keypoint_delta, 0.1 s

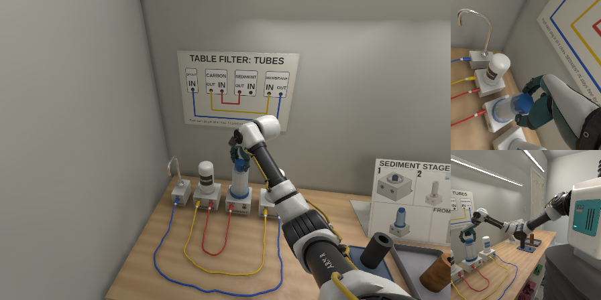R 59 494 654, 2 100 0, -49 1 87, 52, tips 15 13 124, 23 80 125, 6 80 125, -10 41 66, -21 39 59. Base. Head -36 33. Camera 725, 0 55 84, 100 0 0

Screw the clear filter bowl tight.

R502499501516502523477500476t500500500i500500500m500500500r500500500l500500500 B500500500
